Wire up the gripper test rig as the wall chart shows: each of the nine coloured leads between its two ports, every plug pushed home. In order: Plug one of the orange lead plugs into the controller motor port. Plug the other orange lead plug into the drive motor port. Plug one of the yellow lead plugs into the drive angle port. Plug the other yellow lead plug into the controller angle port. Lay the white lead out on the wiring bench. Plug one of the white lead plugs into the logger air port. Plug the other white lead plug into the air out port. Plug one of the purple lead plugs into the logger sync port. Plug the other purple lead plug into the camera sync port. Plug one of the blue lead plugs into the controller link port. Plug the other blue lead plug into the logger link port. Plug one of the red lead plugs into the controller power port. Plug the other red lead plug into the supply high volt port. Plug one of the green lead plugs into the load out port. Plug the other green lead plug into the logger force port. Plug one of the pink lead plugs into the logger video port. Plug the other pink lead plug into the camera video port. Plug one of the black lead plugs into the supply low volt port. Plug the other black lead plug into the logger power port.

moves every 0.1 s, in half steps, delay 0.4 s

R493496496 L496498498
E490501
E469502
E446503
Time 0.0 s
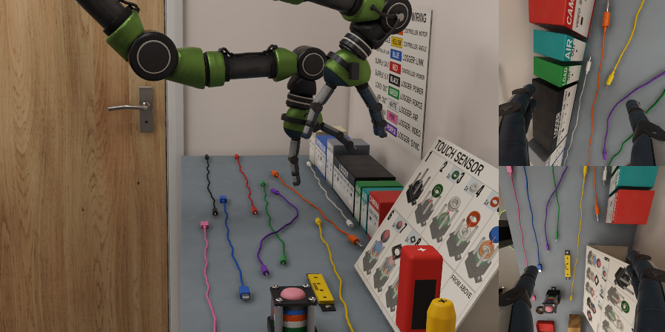C514 R546567591500600500598500522126t500425646i512574647m488574647e491480555 L543598654547588510414548481126t500575645i512426647m488426647e447536632

E436504
E449503
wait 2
R493498494
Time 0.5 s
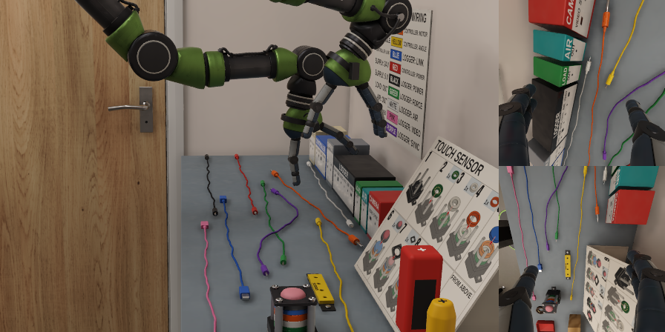C514 R546567591500600500598500522126t500425646i512574647m488574647e491481555 L543598654547588510414548481126t500575645i512426647m488426647e447536632

hold
hold
hold
hold
hold
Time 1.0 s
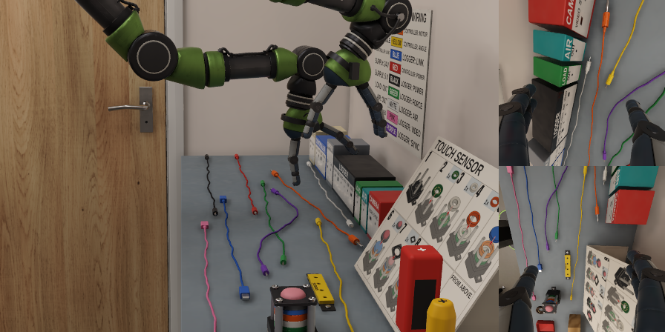C514 R546567591500600500598500522126t500425646i512574647m488574647e491482555 L543598654547588510414548481126t500575645i512426647m488426647e447536632

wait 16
R500506492503496497500t500501500i500499500m500499500 L490496498501500496500t500498500i500502500m500502500
R509518486504490493500t500510500i500490500m500490500 L480494499502500492500t500490500i500510500m500510500
R524540475507480485500t500512500i500488500m500488500 L457496500503498488500t500488500i500512500m500512500
R537560465511468478500t500511499i500489499m500489499 L436500504503498488500t500489500i500511500m500511500
R545574455512460474500t500510499i500490499m500490499 L409510510502496490500t500489500i500511500m500511500
R536558461509468478500t500511500i500489500m500489500 L396516513501494494500t500489500i500511500m500511500
R518534473505480487500t500512500i500488500m500488500 L417516512t500489500i500511500m500511500
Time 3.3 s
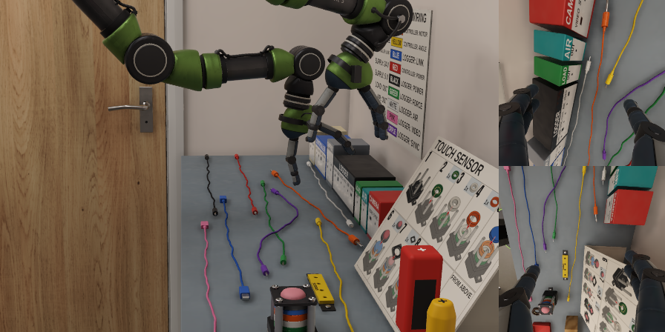C514 R548569590502600501597498525120t500431646i512567647m488567647e491483555 L542598654549587511415550481120t500569646i512432647m488432647e445537631

Rt500512500i500488499m500488499 L449508507t500489500i500511500m500511500
Rt500512496i500488495m500488495 Lt500489497i500511496m500511496
Rt500512490i500488489m500488489 Lt500489492i500511491m500511491
Rt500513485i500487486m500487486 Lt500488486i500513485m500513485
Rt500511488i500489489m500489489 Lt500488486i500511487m500511487
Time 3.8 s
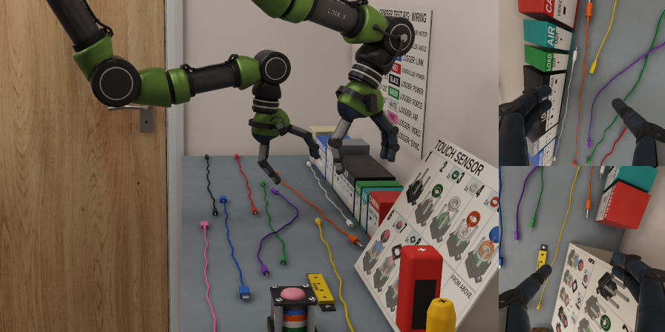C514 R555580584514599509589484543085t500448646i512550647m488550647e492486551 L526600656553584513419554479086t500552646i512449647m488449647e428549629

Rt500511493i500490494m500490494 Lt500489491i500511492m500511492
Rt500501499i500500499m500500499 Lt500489496i500510497m500510497
Rt500510495i500493497m500493497 Lt500490499
Rt500504498i500497499m500497499 L497498497t500495500i500505500m500505500
Rt500510496i500492498m500492498 L497496497t500495500i500505500m500505500
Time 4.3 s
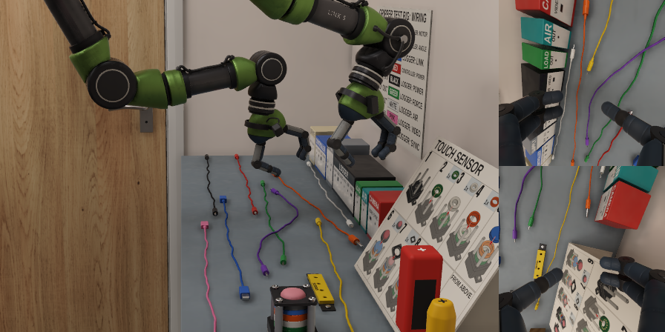C514 R556580584514599509589483543043t500469630i512529631m488529631e492487551 L525600656552584513419554479044t500532631i512470631m488470631e426550629

Rt500502500i500499500m500499500 Lt500497498i500502499m500502499
Rt500498502i500501501m500501501 Lt500491496i500506498m500506498
L497498497t500497498i500502499m500502499
Lt500494498i500505499m500505499
Lt500504502i500499501m500499501
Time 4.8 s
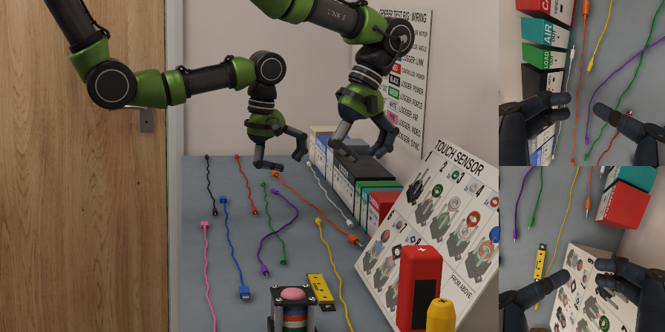C514 R556580584514599509589483543027t500478627i512523629m488523629e492487551 L524600656552584513419554479025t500521629i512479630m488479630e426550629

Lt500504503
hold
R497500495500498498500 Lt500502501i500499501m500499501
R500506490501494496500
R506516485503486495500
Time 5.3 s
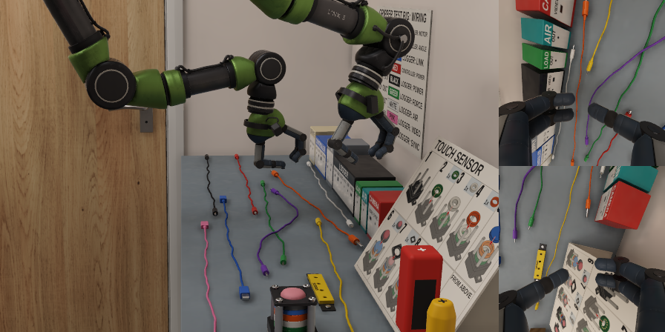C514 R556580584514599509589483543033t500474629i512525630m488525630e492487551 L524600656552584513419554479018t500518628i512482629m488482629e426551629

R512526476503478495500
R516536467506470493500
R518546457504462491500e479598466
R517552446505456489500e474602461
R509560436503448488500e465614457
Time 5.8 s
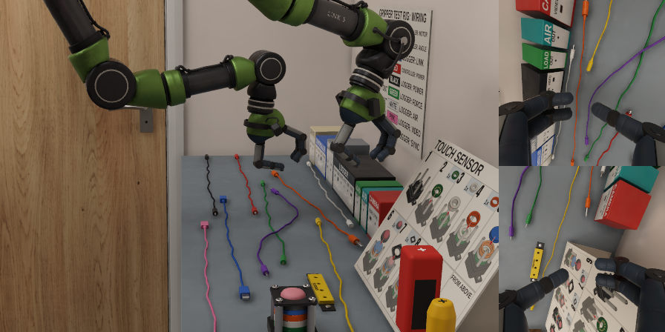C514 R557582583515598510586482547033t500474629i512525630m488525630e492487551 L524600656552584513419554479023t500521629i512481631m488481631e426551629

R501560424500444490500e458614451
R492560412496440491500e451612448
R480556401494438492500e441614445
R467552392489438493500e431610443
R452546386486440497500
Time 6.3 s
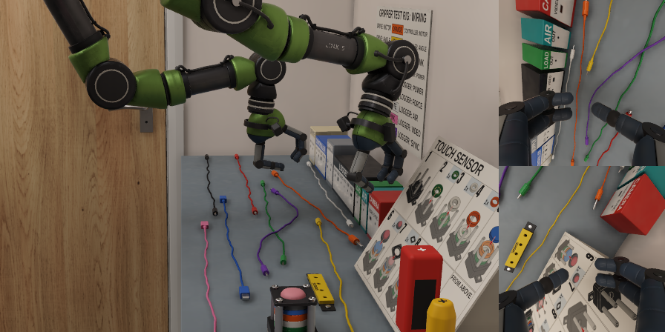C514 R561594573517597519565475572033t500474629i512525630m488525630e486511542 L524600656552584513419554479023t500521629i512481631m488481631e426550629

R441538382482442500500
R431530381479444503500
R426522384478450505500
R422514392478456507500
R424506400478462507500
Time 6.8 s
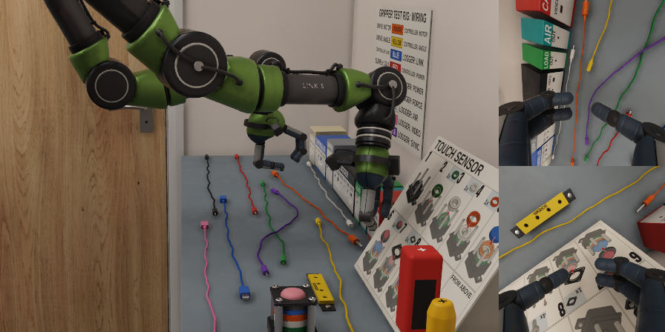C514 R556603555513597519533478592033t500474629i512525630m488525630e475530533 L524600656552584513419554479023t500521629i512481631m488481631e426551629

R430500412480468508500
R439496426482474508500
R451496444486480507500
R466496461
R480496479495492503500
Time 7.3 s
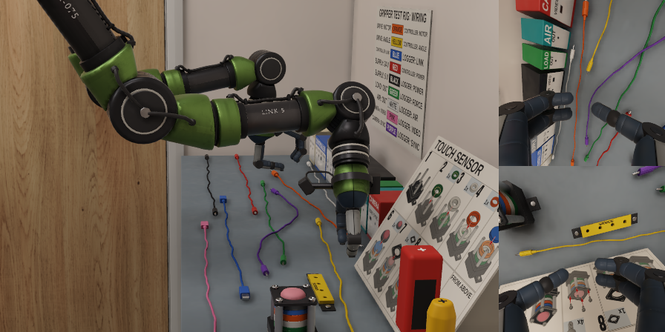C514 R542607533504600508502492600033t500474629i512525630m488525630e458546523 L524600656552584513419554479023t500521629i512481631m488481631e426550629

hold
hold
hold
hold
hold
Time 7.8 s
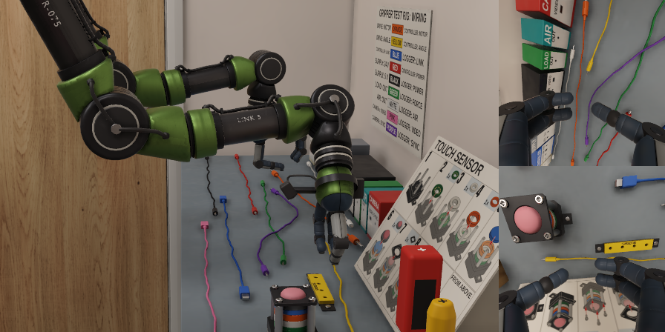C514 R534607523500600501491499600033t500474629i512525630m488525630e448552520 L524600656552584513419554479023t500521629i512481631m488481631e426550629

hold
R496498499
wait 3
L489502502501498494500
L479506503503498488500
L453512508505496487500
L431518513505496489500
L414524517502494500500
L408526518497492512500
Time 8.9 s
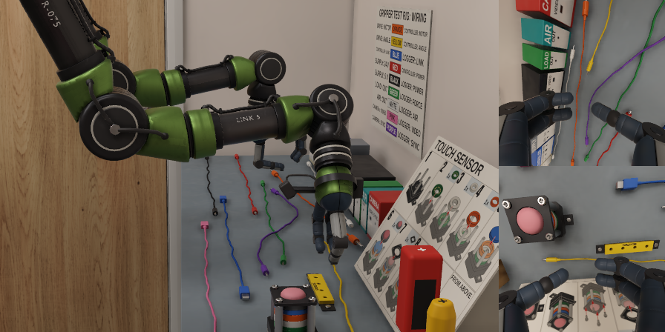C514 R534607523500600500490500600033t500474629i512525630m488525630e448552519 L524600656553584514419555479023t500521629i512481631m488481631e425551629

L420522516495492519500
L440518513495494519500
L465510508497496514500
hold
hold
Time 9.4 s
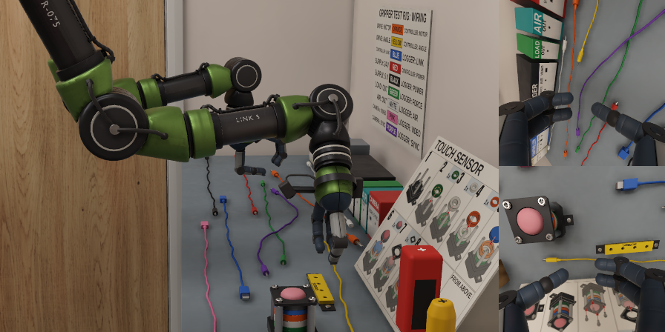C514 R533606523500600500490500600033t500474629i512525630m488525630e448552519 L512604658555582517422558477023t500521629i512481631m488481631e412556627

L496498499501500502500
L496498499
hold
hold
hold
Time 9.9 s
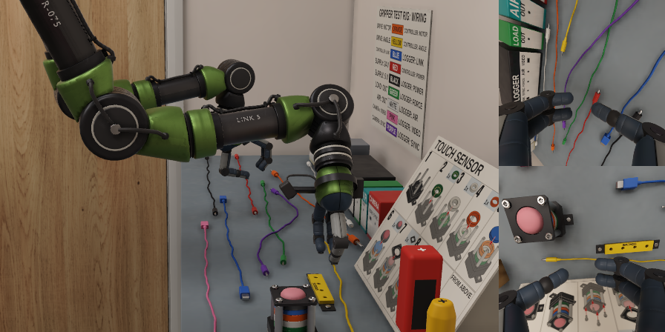C514 R534607523500600500490500600033t500474629i512525630m488525630e448552519 L504607660548586516418550473023t500521629i512481631m488481631e410556627

hold
hold
L498500500
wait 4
B501504500
B503512499
B506521497
B508530497
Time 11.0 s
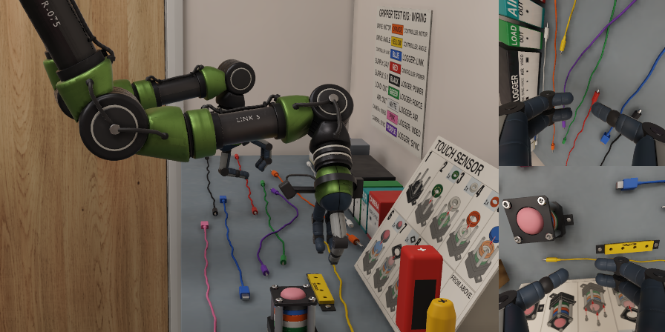C514 R534607523500600500490500600033t500474629i512525630m488525630e448552519 L504607660547587517417550474023t500521629i512481631m488481631e411556627

B510538496
B512545496
B514551495
L498498500 B515557494
B516561493
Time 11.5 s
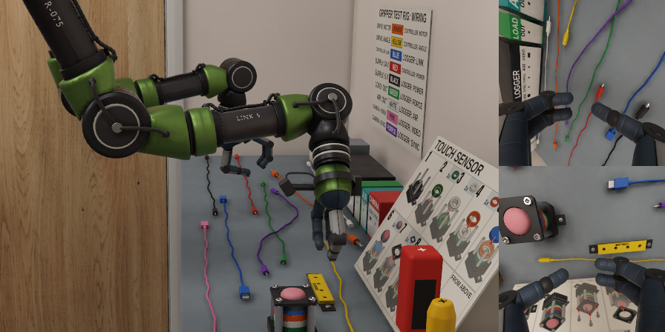C514 R534607529500600501491499600033t500474629i512525630m488525630e448552527 L505606667547587517417550475023t500521629i512481631m488481631e412556635

B517564493
B518566494
B518568494
B518568493
B518566493
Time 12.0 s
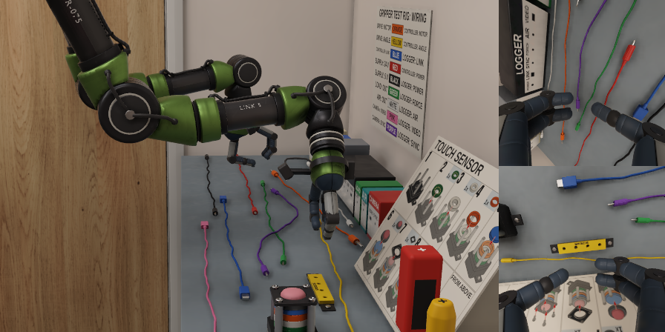C514 R534607556500600501493499600033t500474629i512525630m488525630e448552555 L508607694547587516417550476023t500521629i512481631m488481631e414556663

B517564493
B516560494
B515556494
B514550495
B512544496
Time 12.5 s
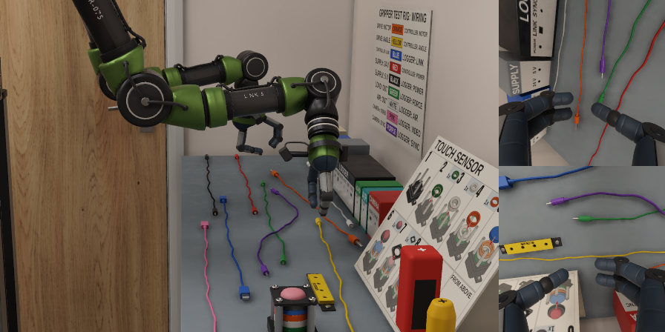C514 R536606589500600500495500600033t500474629i512525630m488525630e450552590 L513607728548587514416550478023t500521629i512481631m488481631e419556699

B509536497
B507528497
B505520498
B503511499
hold
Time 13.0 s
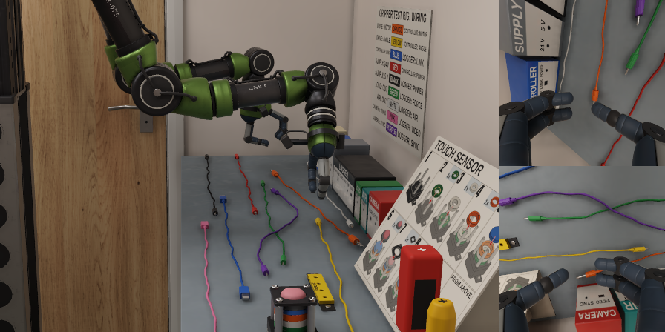C514 R538606616500600500497500600033t500474629i512525630m488525630e452552618 L518607755548587513416550480023t500521629i512481631m488481631e423556728

hold
R499500496 L499498496
R498508500e504508501 L498508500e504508501
R497522504e504522501 L498524502e504524501
R497538504e504538501 L497538504e504538501
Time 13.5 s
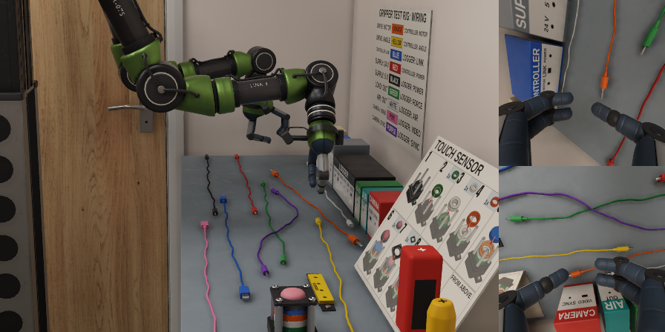C514 R538606624500600500498500600033t500474629i512525630m488525630e452552627 L519607764548587513416550480023t500521629i512481631m488481631e424556737

R498542502e504544501 L498544502e504544501
R498534500e504536501 L498534500e504536501
hold
hold
hold
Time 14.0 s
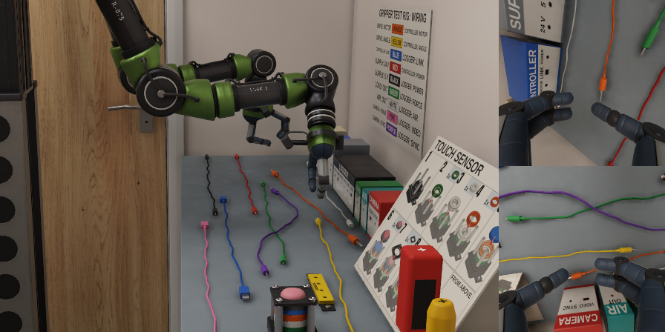C514 R538610624500600500498500600033t500474629i512525630m488525630e453555627 L519610763548587513416550480023t500521629i512481631m488481631e424559737

R498500500
hold
hold
hold
hold
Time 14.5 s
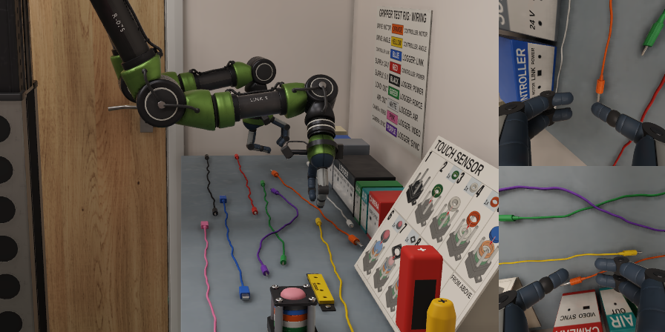C514 R538614624500600500498500600033t500474629i512525630m488525630e453559627 L519614763548587513416550480023t500521629i512481631m488481631e424564737

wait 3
R516512488500498500500
R540526474500496500500
R569544456500492500500
R589558447500490500500
R587562448500490498500
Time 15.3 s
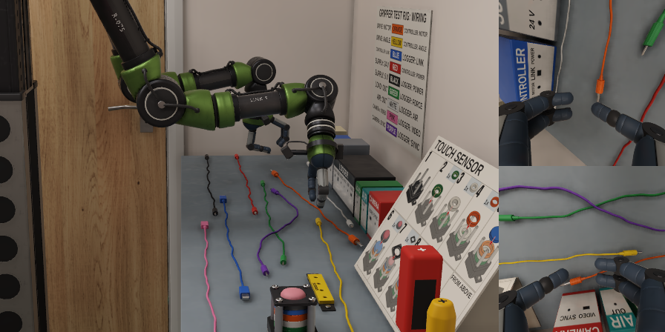C514 R538614624500600500498500600033t500474629i512525630m488525630e453559627 L519614763548587513416550480023t500521629i512481631m488481631e424564737

R573558456500490498500
R547548471
R524538485
R507530495
R494524499
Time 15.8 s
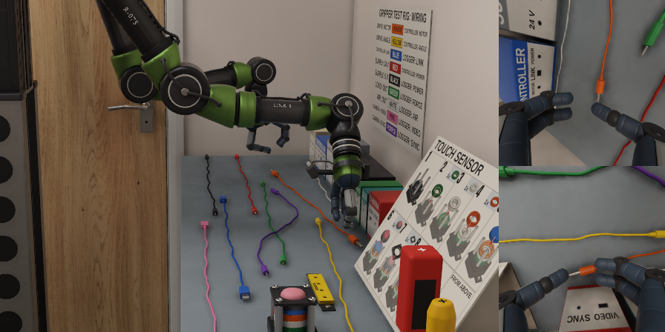C514 R554625615499600500492500600033t500474629i512525630m488525630e469550625 L520614763548587513416550480023t500521629i512481631m488481631e424564737

R478516497
R462510496
R446508494
R440506493m500502502
R440502493m500502502
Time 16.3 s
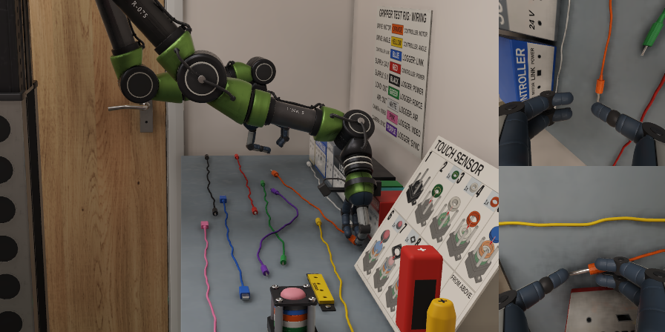C514 R558631613500600500490500600033t500474629i512525630m488525630e474546625 L519614763548587513416550480023t500521629i512481631m488481631e424564737

R440502493
R440502493m500502502
R440504493m500502502
R440504495i500501501
R440504495
